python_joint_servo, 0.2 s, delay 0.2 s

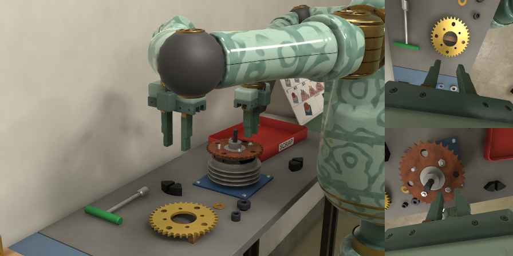R joints 89 18 -100 112 111 -98 125, 359 -27 982, -1 0 -100, -1 -100 0, 23. L joints 96 72 -94 128 122 -106 -1, 359 306 1051, 1 0 -100, -100 1 -1, 34. Torso joints 391. Base. Camera -196 1081 1402, 53 -79 -32, -83 -56 0
right.servo_j([1.560, 0.320, -1.739, 1.950, 1.939, -1.705, 2.173])
right.gripper.move(0.023)
left.servo_j([1.672, 1.254, -1.634, 2.238, 2.131, -1.850, -0.010])
left.gripper.move(0.034)
torso.move(0.391)
base.move(0.000, 0.000, 0.000)

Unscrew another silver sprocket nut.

right.servo_j([1.550, 0.318, -1.744, 1.952, 1.915, -1.693, 2.192])
